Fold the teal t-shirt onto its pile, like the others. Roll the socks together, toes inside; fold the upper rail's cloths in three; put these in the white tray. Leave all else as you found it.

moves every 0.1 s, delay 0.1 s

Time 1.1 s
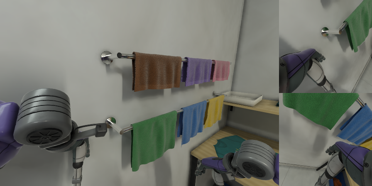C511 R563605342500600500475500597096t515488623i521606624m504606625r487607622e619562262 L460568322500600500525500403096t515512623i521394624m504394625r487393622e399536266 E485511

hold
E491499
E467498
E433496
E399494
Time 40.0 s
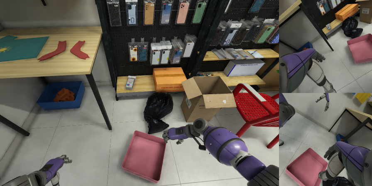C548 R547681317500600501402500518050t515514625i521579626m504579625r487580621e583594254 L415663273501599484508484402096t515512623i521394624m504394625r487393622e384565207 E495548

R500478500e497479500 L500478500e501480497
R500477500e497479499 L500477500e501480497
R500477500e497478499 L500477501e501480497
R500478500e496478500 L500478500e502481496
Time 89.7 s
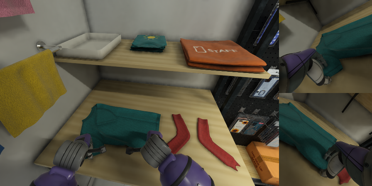C538 R512637322500600502517498598033t515523624i521571625m504571625r488570622e562605245 L444637318499600502539502408034t515479624i521429625m504429625r487430622e432609225 E510538

Rt500503500m500496500r500495500 Li500504500m500504500r500506500
Rt500503500i500497500m500496500r500495500 Lt500495500i500504500m500504500r500506500
Rt500503500i500497500m500496500r500495500 Lt500495500i500505500m500504500r500506499
Rt500503500i500497500m500496500r500495500 Lt500494500i500505500m500504500r500506499
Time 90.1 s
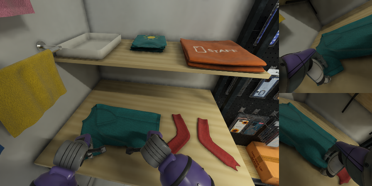C538 R512637322500600502517498598025t515527624i521568625m504566625r488564622e562605245 L445637318500600502539502408027t515476624i521434625m504434625r487438622e432609225 E510538

Rt500504500i500497500m500496500r500495500 Lt500494500i500505500m500504501r500506500
Rt500504500i500497500m500496500r500495500 Lt500493500i500505500m500504501r500505500
Rt500504500i500497500m500496500r500495500 Lt500493499i500505500m500505500r500505500
Rt500504500i500497500m500496500r500495500 Lt500493500i500505500m500505500r500505500
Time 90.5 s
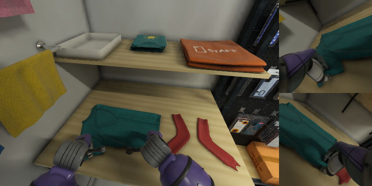C538 R512637322500600501517499598017t515531624i521564625m504562625r488558622e562605245 L445637318500600502539502408017t515472625i521439625m504439625r487445622e432609225 E510538

Rt500504500i500497500m500496500r500494500 Lt500493500i500506500m500505500r500505500
Rt500504500i500497500m500496500r500494500 Li500506500m500505500r500505500
Rt499504500i500497501m500496501r500494500 Lt500493499i500506499m500505500
Rt499505500i500497501m500496501 Lt500492499i500507499m500505500
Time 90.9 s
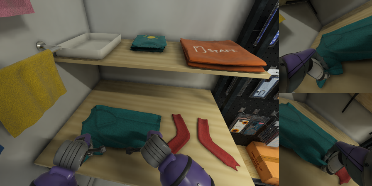C538 R512637322500600501517499598009t516535624i521560625m504557625r487551622e562605245 L444637318500600502539502408005t515465625i521445626m504445625r487451622e432609225 E510538

Rt500505500i500496500m500495500 Lt500492499i500506499m500505500
Rt500505500i500494500m500494500 Lt500494499i500506498m500505500
R500504499t500506500i500494500m500494500 Lt501489497i500506498m500503499
Rt500508500i500494500m500499500 Lt502476491i499513495m501506497
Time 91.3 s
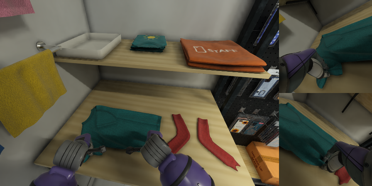C538 R512637322500600502517498598002t515538625i521557626m504553626r487547622e562605245 L444637318500600502539502408000t515464626i521448626m504449626r487453622e432609225 E510538

Rt501504499i500492499 Lt504466485i498519492m501508495
Rt501507498i500494499m500497499 Lt504464483i497520491m501509495
Rt502520494i499488496m501491498 Lt504464483m501509495
Rt503532488i499483493m501488495 Li498521491
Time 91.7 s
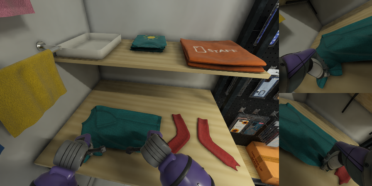C538 R512637322500600502517498598001t514537626i521553626m504553626r487547622e562605246 L445637318500600502539502408000t514462625i521449626m504450625r487453622e432609225 E510538

Rt505541482i498478490m501486494
Rm501486493
hold
Rt505540482
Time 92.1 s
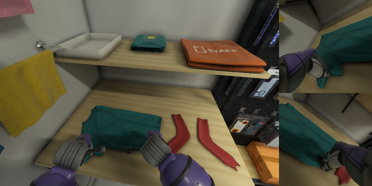C538 R512636322500600501517499598000t514539626i522552626m504552627r487547622e562605246 L445637318500600502539502408000t515462625i521449626m504450625r487453622e432609225 E510538

hold
hold
Ri497478490
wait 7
R500503499 L500499501
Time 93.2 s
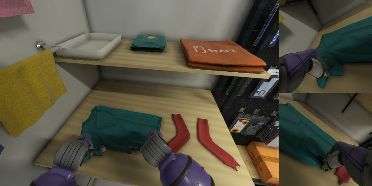C538 R513636322500600501518499598000t515539626i522551626m508551627r487547622e562605246 L445637318500600502539502408000t515462625i521449626m504450625r487453622e432609225 E510538

R500500500 L500493502499501500500
R500497501 L500485505499502500500
R500493501499500500500 L501480506499503500500
R501490502 L502478508499505500500
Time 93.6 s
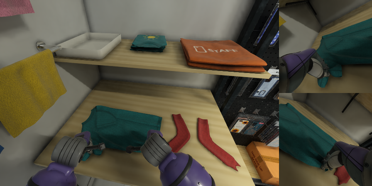C538 R513635322500600501517499598000t515538626i522551626m508551627r487547622e562605246 L445633319500600501537501407000t515462625i521449626m504450625r487453622e432610227 E510538

R501490503 L502479510499507500500
R502492504500501500500 L503481513500508500500
R502493504 L503482515500509500500
R502493504500501501500 L503484516500510499500
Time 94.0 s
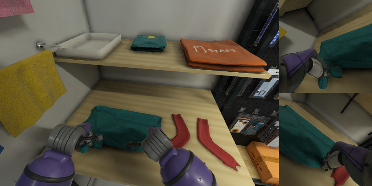C538 R513632323500600500518500598000t515538626i522551626m508551627r487547622e561604248 L446624323500600500528500404000t515462625i521449626m504450625r487453622e430609235 E510538

R502494505 L504485518500512499500
R502495505500501500500e501496507 L504488519500512500500
R502495506 L504489521500513500500
R502496506500502500500 L505491521500513500500
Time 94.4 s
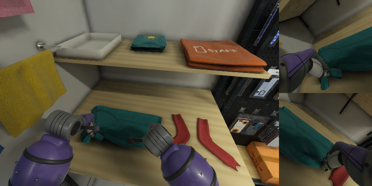C538 R514629325500600500520500598000t515538626i522551626m508551627r487547622e561603250 L447618331500600500511500401000t515462625i521449626m504450625r487453622e426607245 E510538

R502497506 L505493521500514500500
R503497506500501500500 L505495522500514500500
R503498506500501500500 L504496523500514500500
R503499506 L505498523500514500500
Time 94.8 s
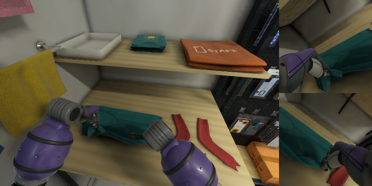C538 R515628328500600500521500598000t515538626i522551626m508551627r487547622e561602252 L449615340500600500491500400000t515461625i521449626m504451625r487453622e424604255 E510538

R503499507500501500500 L505500523501515499500
R502500507500501500500 L505502522501514499500
R502501506500502500500 L505504522500514500500
R503502506 L505507522500514500500
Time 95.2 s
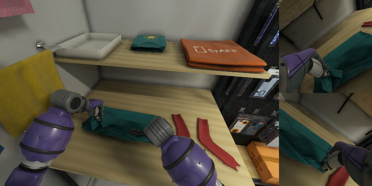C538 R516627330500600500523500597000t515538626i522551626m508551627r487547622e561601253 L451616350500600500471500404000t515461625i521449626m504451625r487453622e422600263 E510538

R503503506 L505509522500514500500
R502503505500501500500 L504511520501512500500
R502504505 L504513518501512500500
R502505505500501500500 L504516516500511500500
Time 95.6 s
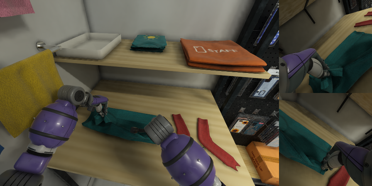C538 R517629333500600500525500597000t515538626i522551626m508551627r487547622e560601254 L454620360500600500451500413000t515461625i521449626m504451625r487453622e423595272 E510538

R501506504 L503518515500510500500
R501508503 L503520511500507499500
R501509502 L502521508501505500500
R501507501 L501517505501503500500
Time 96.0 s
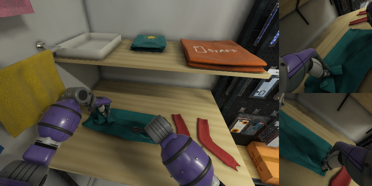C538 R518631334500600500525500597000t515538626i522551626m508551627r487547622e560601254 L455627364500600499442500419000t515461625i521449626m504451625r487453622e424594275 E510538

R501505500500501500500 L500513503
L500508502
hold
hold
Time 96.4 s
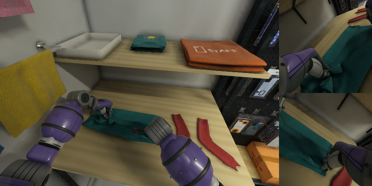C538 R518633335500600500526500597000t515538626i522551626m508551627r487547622e560601254 L455632366500600500440500420000t515461625i521449626m504451625r487453622e426594276 E510538

hold
hold
L500500499
hold
L500500499
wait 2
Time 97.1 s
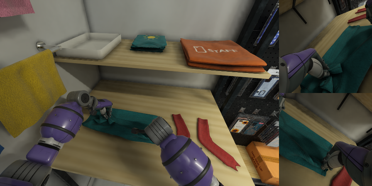C538 R518633335500600500526500597000t515538626i522551626m508551627r487547622e560601254 L455632365500600500440500420000t515461625i521449626m504451625r487453622e426594276 E510538

hold
R500500501497500500500 L501500501497500502500
R500500502494500501500 L501501501494499504500
R501500504490500503500 L502501502491498506500
R501501504487500504500 L502501503489498507500
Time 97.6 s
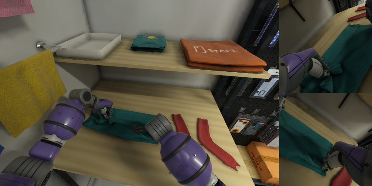C538 R518633335498600492526508596000t515538626i522551626m508551627r487547622e558600257 L455632365495600493442491419000t515461625i521449626m504451625r487453622e427592279 E510538

R501501505486500504500 L503500504488497508500
R501501504485500504500e495487519 L502501503488497509500
R501501504485500504500e499484521 L502501503488497509500
R502501505486500504500e501482522 L502501503488497508500
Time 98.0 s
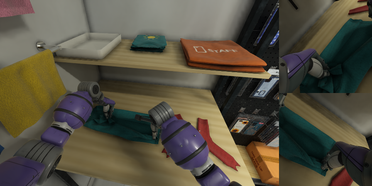C538 R518633336493596473525528593000t515538626i522551626m508551627r487547622e556596262 L455633366485596477446473420000t515461625i521449626m504451625r487453622e431587286 E510538

R502501504489500503500e500486517 L502501502490498507500
R501500503492500502500 L501500501493499505500
R500500501496500501500 L500500501497499503500
hold
